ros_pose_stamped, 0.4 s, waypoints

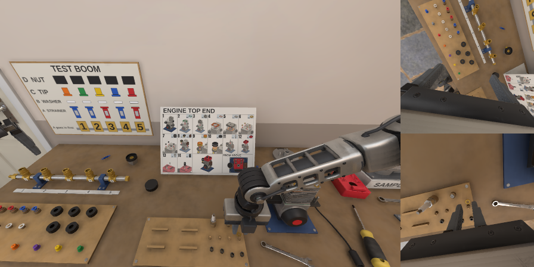R 328 -167 45, 0 0 -100, -18 -98 0, 22. L 410 361 312, 27 11 -96, 66 -75 10, 110. Base. Camera 128 -14 538, 82 -13 -55, -16 -99 0
right_pose: {position: {x: 0.3284, y: -0.1667, z: 0.0446}, orientation: {x: -0.996, y: 0.092, z: -0.001, w: 0.000}}
right_gripper: {position: 0.0221}
left_pose: {position: {x: 0.4101, y: 0.3614, z: 0.3117}, orientation: {x: -0.922, y: -0.357, z: -0.150, w: 0.002}}
left_gripper: {position: 0.1100}
base: {forward: 0.0000, left: 0.0000, turn_left: 0.000}

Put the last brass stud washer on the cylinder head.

right_pose: {position: {x: 0.3293, y: -0.1686, z: 0.0174}, orientation: {x: -0.996, y: 0.092, z: -0.001, w: 0.000}}
left_pose: {position: {x: 0.4100, y: 0.3614, z: 0.3116}, orientation: {x: -0.922, y: -0.357, z: -0.150, w: 0.002}}
base: {forward: -0.0002, left: 0.0000, turn_left: 0.000}
